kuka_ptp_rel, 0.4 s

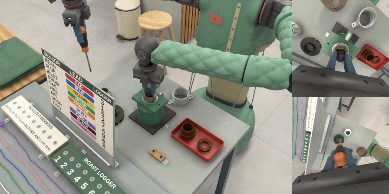R joints 118 49 -92 94 109 -107 -67, 768 -306 403, 0 1 -100, -91 -41 -1, 29. L joints 103 22 -95 106 -79 87 -88, 683 -86 165, 0 0 -100, -16 99 0, 22. Torso joints 513. Camera 1343 394 989, -55 -42 -72, -56 83 -5

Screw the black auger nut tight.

R: PTP_REL {A1 -0.06, A2 0.05, A3 -0.02, A4 0.03, A5 -0.04, A6 0.06, A7 -0.03}
R: GRIP(23.4)
L: PTP_REL {A1 -2.35, A2 0.01, A3 2.57, A4 -0.16, A5 -1.61, A6 2.22, A7 -44.53}
L: GRIP(0.0)
SET_torso({t1 0.8})
